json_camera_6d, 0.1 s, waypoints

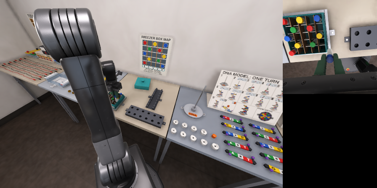R -187 14 744, 1 75 67, 91 27 -31, 17. Base. Camera 1443, 0 -74 -67
{"arm": {"position": [-0.187, 0.014, 0.744], "rotation": [0.413, -0.609, 0.677, 0.911, 0.269, -0.314], "gripper": 0.017}, "base": [0.000, 0.000, 0.000]}

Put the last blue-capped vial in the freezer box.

{"arm": {"position": [-0.213, 0.015, 0.756], "rotation": [0.419, -0.610, 0.673, 0.908, 0.281, -0.311], "gripper": 0.014}, "base": [0.000, 0.000, 0.000]}
